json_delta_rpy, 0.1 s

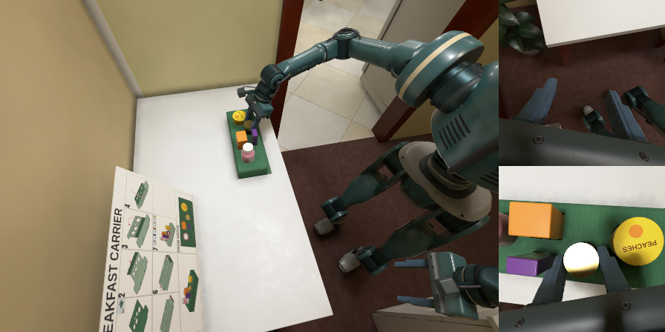R 411 -517 92, 39 1 -92, -1 -100 -1, 39. L 364 144 198, 31 -28 -91, -65 -76 1, 62. Base. Camera 703 5 791, -25 -44 -86, -88 47 1

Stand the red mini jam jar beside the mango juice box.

{"right": {"position": {"x": 0.4, "y": -0.1, "z": -5.3}, "grip": 0.27}}
